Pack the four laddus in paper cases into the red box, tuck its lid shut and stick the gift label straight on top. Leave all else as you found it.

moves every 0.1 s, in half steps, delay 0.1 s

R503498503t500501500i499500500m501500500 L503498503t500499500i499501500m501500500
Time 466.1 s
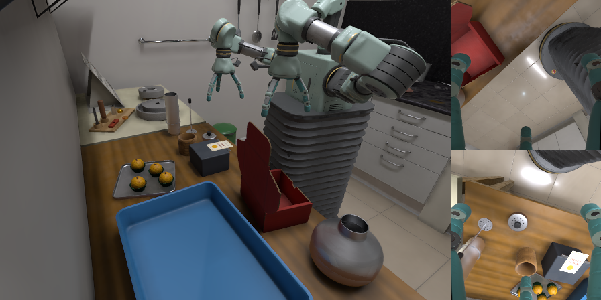C529 R500575501500600500529500404142t500418647i571541647m429541647e498529570 L545562429500600500470500595142t500582647i571459647m429459647e593526384

R500496506t500509500i492496500m508496500 L501498501501492501500t500491500i492505500m508505500
R498494511500502503500t500512500i490494500m510494500 L501498501504482501500t500488500i490506500m510506500
R494492521499504504500t500511500i491494500m509494500 L500498500509464502500t500489500i490505500m510506500
R491490530499508507500t500508499i491495499m509495499 L501498499513444507500t500492500i490505500m509505500
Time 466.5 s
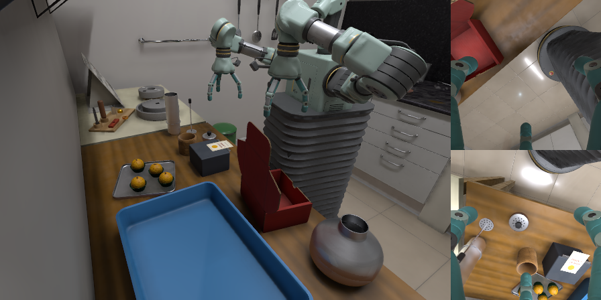C529 R500575502499600500529500404128t500428647i562536647m438536647e498528570 L545563429499600502463498593128t500572647i562464647m438464647e594527383

R487488537499508507500t500506500i491495500m509495500 L501498496517428508500t500494500i490505500m510506500
R486486542500510508500t500505500i491495500m509495500 L501498496520418508500t500495500i490506500m510506500
R486486544500510508500t500506500i490494500m510494500 L501498496521416506500t500495500i491506500m510505500
R486486544500510508500t500507500i490494500m510494500 L500498494523416505500t500493500i490506500m510506500
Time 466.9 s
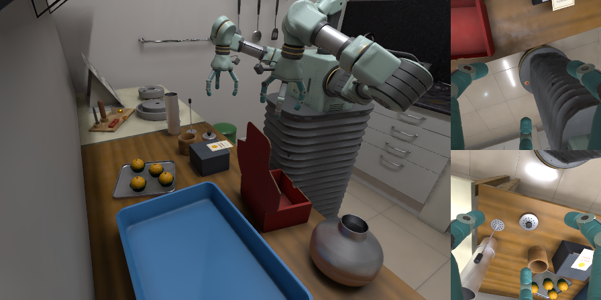C529 R497574507495600500524501403109t500435647i553531647m447531647e499527576 L545563428493599510431488571108t500565647i552469647m447470647e598532381

R485486543500510508500t500508500i492495500m508495500 L500500494526416502500t500492500i496502500m504502500
R485486543500510508500t500508500i496498500m504498500 L500500494530416500500t500492500i496502500m504502500
R486486544499510510500t500508500i498499500m502499500 L500500494531416499500t500492500i497502500m503502500
R486486544499510510500t500499500i496497499m504497499 L501498496532418497500t500501500i496503500m504503500
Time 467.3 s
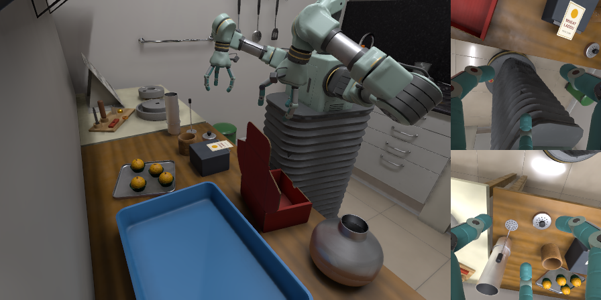C529 R494571515490599500518502402088t500444647i544525647m456525647e500525584 L544563427483597520405479523091t500556647i545474647m455474647e603539378

R486486544499510510500t500508500i483490497m517490497 L501498496534420493500t500491499i483510497m517510497
R485486543500510508500t500504500i499500500m501500500 L501500496536420490500t500497500i500500499m500500499
R485486543500510508500t500511499i492496499m508496499 L500500494539422487500t500496500i503498500m497498500
R485486543498510509500t500500499i509505501m491505501 L500500494542422487500
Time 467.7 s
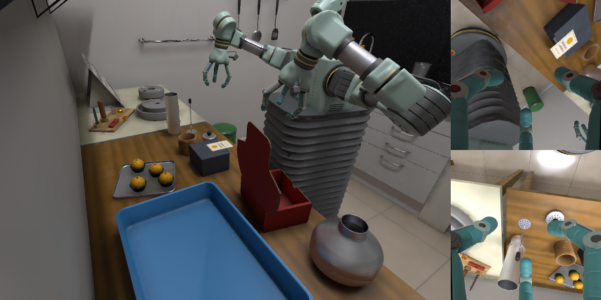C529 R490569524483599501510503401071t500452647i535521646m465521646e502524591 L544563426472591530409485461072t500549647i536479646m464479646e610544376

R485486543498510509500t500498500 L500500494542426487500
R486488542498508509500i507504501m493504501 L501500496540428486500
R489488536499508507500 L501498499535440489500
R491492527500506506500 L501498499527456492500
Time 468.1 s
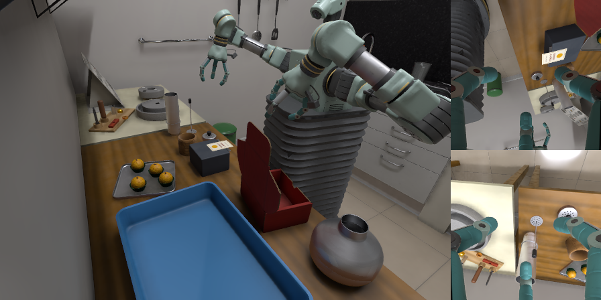C529 R487567531478598501504502400081t500451647i542524647m458524647e504523599 L543563425464585538437508423081t500549647i542476647m458476647e618549376

R496494516 L500498500515474495500
hold
L501498501501496499500
R500498503
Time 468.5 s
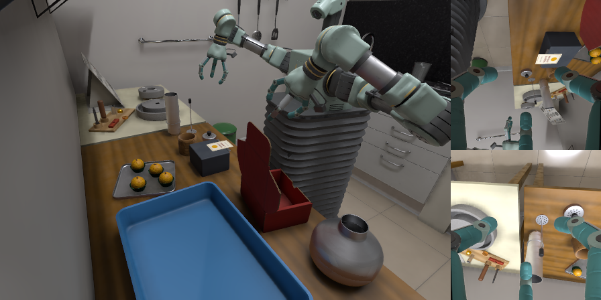C529 R486566533476597501502502400082t500451647i542524647m458524647e506523601 L543563424460582540450517415081t500549647i542476647m458476647e622550376

hold
R503498503499500501500
R503498503
L502496504
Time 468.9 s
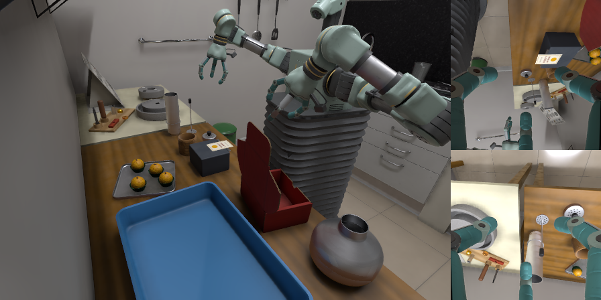C529 R486566533476597501502502400082t500451647i542524647m458524647e506523601 L543563424460582540451517415081t500549647i542476647m458476647e622550376

L503494506
hold
hold
hold
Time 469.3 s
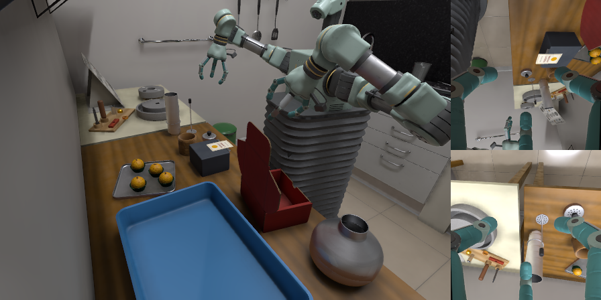C529 R486566533476597501502502400082t500451647i542524647m458524647e506523602 L543563425460582540450517415081t500549647i542476647m458476647e622550376

hold
B502507506
B506518516
B511531527
B514542536
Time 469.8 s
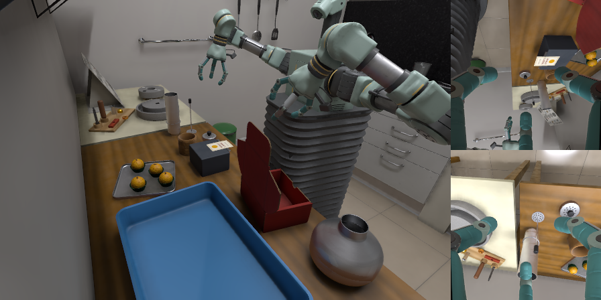C529 R486566527476597499505501400082t500451647i542524647m458524647e504523596 L546562420459583538453516413081t500549647i542476647m458476647e625550372

B517552544
B518558549
B519561552
B519561552
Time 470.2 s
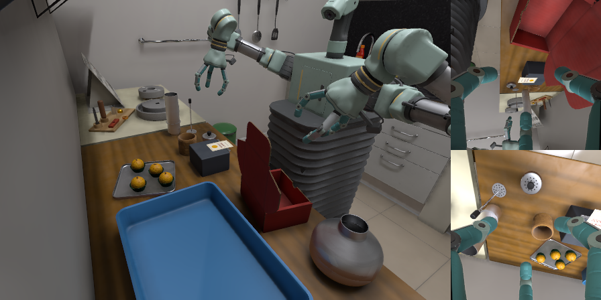C529 R486566484476597497518502402082t500451647i542524647m458524647e496523560 L561563386454582533465518408081t500549647i542476647m458476647e643550354

B518558550
B516552545
B514543538
B511533528
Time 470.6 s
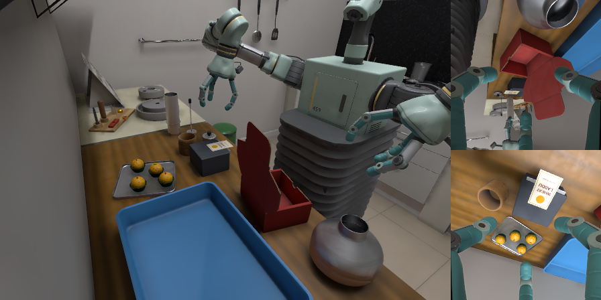C529 R494566442476597494532502405082t500451647i542524647m458524647e492523518 L582563355449582527478518404081t500549647i542476647m458476647e668550334

B507520518
B503508507
hold
hold
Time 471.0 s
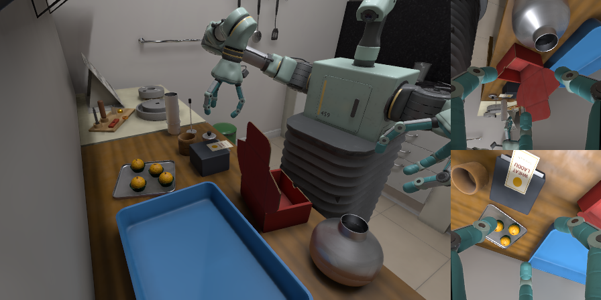C529 R498566429477597493536502407082t500451647i542524647m458524647e492523501 L589563347448582524482517403081t500549647i542476647m458476647e678550327

hold
hold
hold
hold
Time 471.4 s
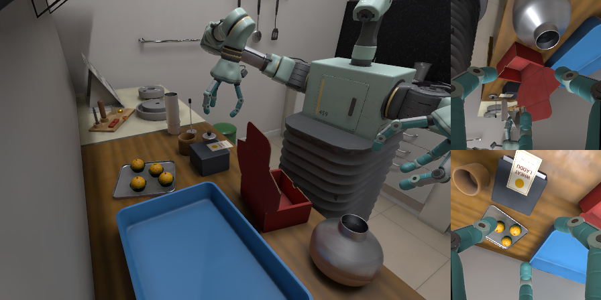C529 R497566430477597493536502407082t500451647i542524647m458524647e492523501 L588563347449582524482517403081t500549647i542476647m458476647e679550328

hold
hold
R486512498499504499500t500505500i496497500m504497500
R467528486497508497500
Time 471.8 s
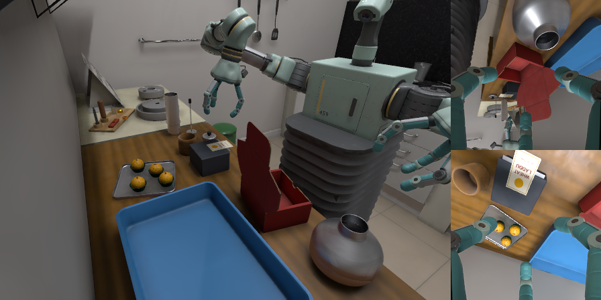C529 R497566430477597493536501407082t500451647i542524647m458524647e492523501 L588563347449582524482517403081t500549647i542476647m458476647e679550328

R438554470496514496500t500505500i496498500m504498500
R414572461491518495500t500505500i495498500m505498500
R398588454490522493500t500505500i495498500m505498500
R389594452490524493500t500503499i496498499m504498499 L500498503
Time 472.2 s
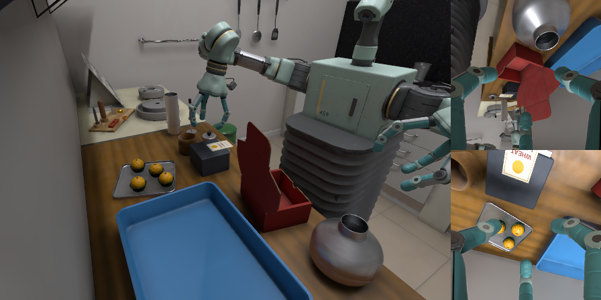C529 R485577424479597491527497404069t500458647i537522647m463522647e490530498 L588563347448582524482517403081t500549647i542476647m458476647e679550328

R389596449490526493500t500511498i487492497m513492497
R393598450490524493500t500503499i496497499m504497499
R411596458491520495500t500508499i490494498m510494498
R429590467494514497500t500496501i505503501m495503501
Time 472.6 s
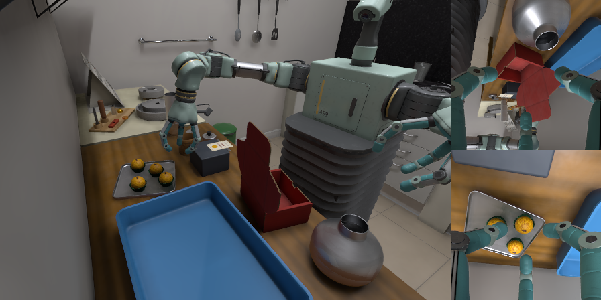C529 R465595414483598489511491401051t500465645i528516645m472516645e487544491 L588563347449582524482517403081t500549647i542476647m458476647e679550328

R457570479
R477548490496504502500
R494524497i504502501
hold
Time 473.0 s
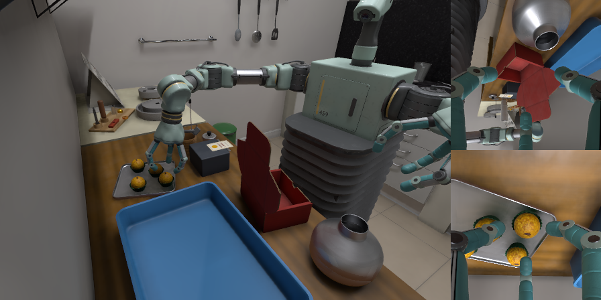C529 R457608410484598488506489401060t500462646i532519646m468519646e487553485 L588563347449582524482517403081t500549647i542476647m458476647e679550328

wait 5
R502496504
hold
hold
hold
R499510499t500504500i496498500m503498500
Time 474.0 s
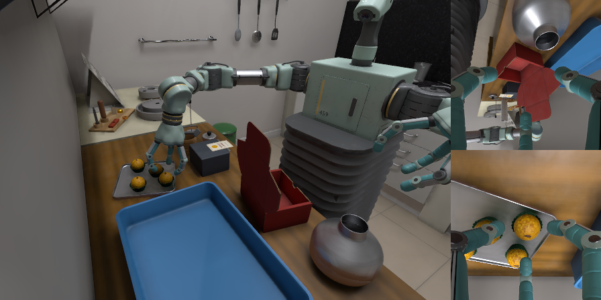C529 R457609410483598487506488401061t500462646i534519647m467519646e487554485 L588563347449582524482517403081t500549647i542476647m458476647e679550328

R496526496
R491544492t500504500i496498500m504498500
R490548490t500504500i496497500m503498500
R491540492t500504500i496497500m503498500
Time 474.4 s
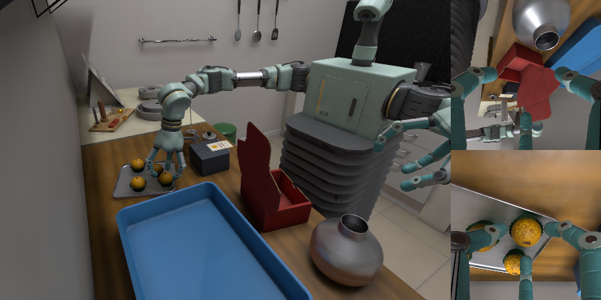C529 R456614409483598487506488401053t500466646i530517647m470517646e488557484 L588563347449582524482517403081t500549647i542476647m458476647e679550328

R496524496t500504500i496497500m503498500
Rt500499501i500501500m503498501
R500502503500500500500i501501500m503498501
Rt500503499i496498499m503499499
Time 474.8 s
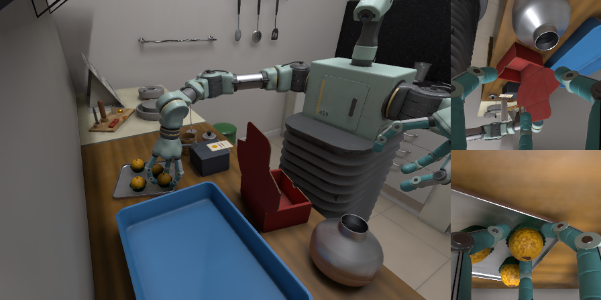C529 R455619407483598487506488401047t500468647i527516647m473516647e488560482 L588563347449582524482517403081t500549647i542476647m458476647e679550328

Rt500507498i491495498m506497498
hold
R503496503m506497498
R503490503
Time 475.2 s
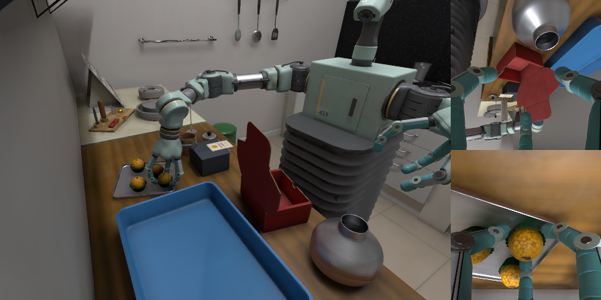C529 R455619408483598487506488401044t500470646i525515647m474515646e488561482 L588563347448582524482517403081t500549647i542476647m458476647e679550328

R502480504
R506460505t500505499
R514444508
R539430517499496501500
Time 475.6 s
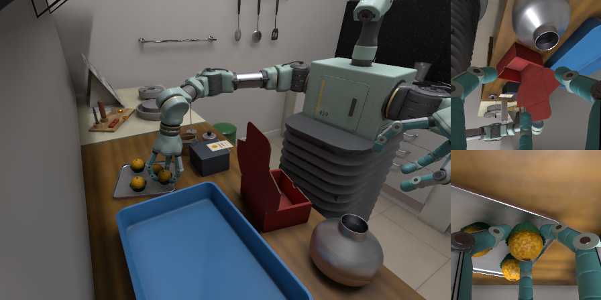C529 R455615408483598487506488401042t500471646i525515647m475514646e488559482 L588563347449582524482517403081t500549647i542476647m458476647e679550328

R566426526
R595426539497494503500
R615428547497492503500
R625430550496492502500
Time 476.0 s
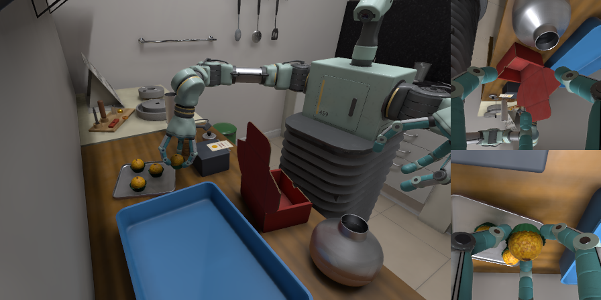C529 R468602413482597486509487401042t500471646i524515647m475514646e487552489 L588563347449582524482517403081t500549647i542476647m458476647e679550328

R629430549496492502500
R629434546496490502500
R632440543497490503500
R634454532496490504500
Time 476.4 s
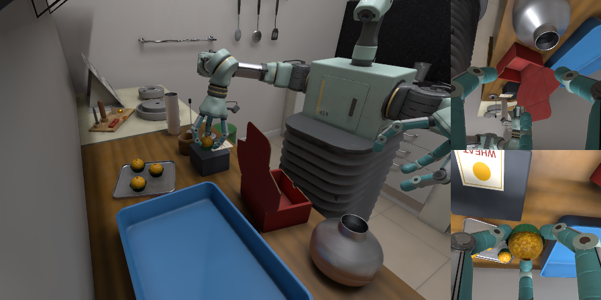C529 R492590421480596482515485402041t500471646i524515647m475514646e487545499 L588563347448582524482517403081t500549647i542476647m458476647e679550328

R639472517496488504500e503474467
R643492502495486506500
R642506485495484506500e506516394
R627516460493486505500e514548361
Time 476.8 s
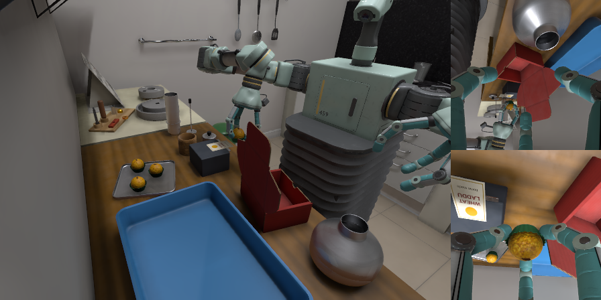C529 R517585424478595477523483404041t500471646i524514646m476514646e488540494 L588563347449582524482517403081t500549647i542476647m458476647e679550328

R605524434494486503500e524564350
R576528404496488504500e537544360
R553528380495488506500e543530377
R539530367495490506500
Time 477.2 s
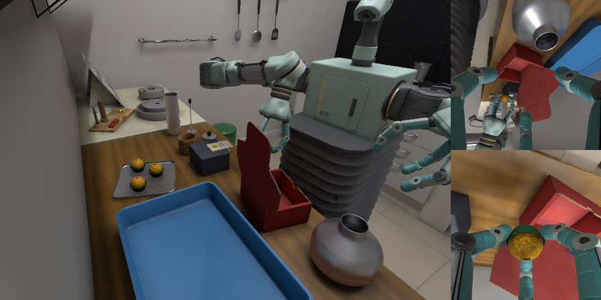C529 R534589412477593473531481407041t500471646i524514646m476514646e492548468 L588563347449582524482517403081t500549647i542476647m458476647e679550328

R533530364495490506500
R523530375495490506500i495496498m503497499
R514528393
R504522425496494502500
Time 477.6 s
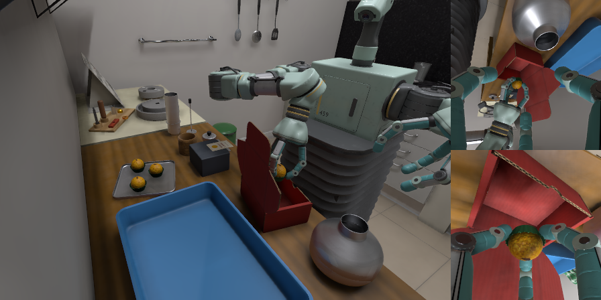C529 R541596385475592469538480410040t500471646i524514646m476514646e501552449 L588563347449582524482517403081t500549647i542476647m458476647e678550328

R498514455
R495506482
hold
R499498501499500501500
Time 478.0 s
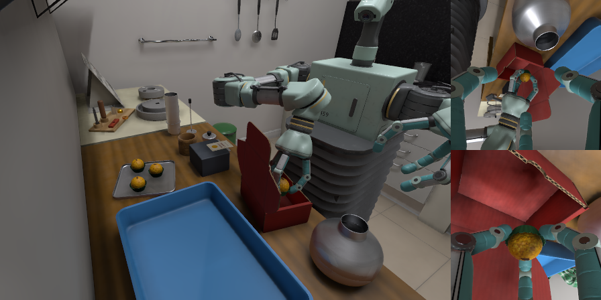C529 R541599376476591467540479411040t500471646i524514646m476513646e505555443 L588563347449582524482517403081t500549647i542476647m458476647e678550328

hold
hold
R494512497i495496498m504499499
R488530495
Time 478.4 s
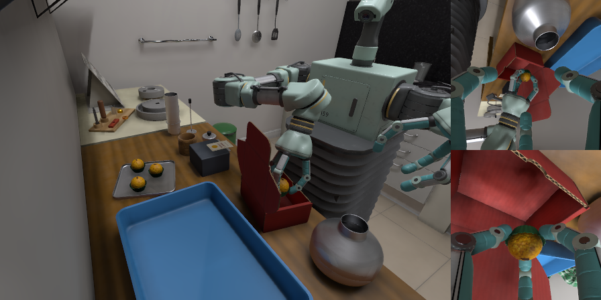C529 R541599376475591467540479411040t500471646i524514646m476513646e505555443 L588563347448582524482517403081t500549647i542476647m458476647e678550328

R483554489
R484568488
R487572488
R490564490
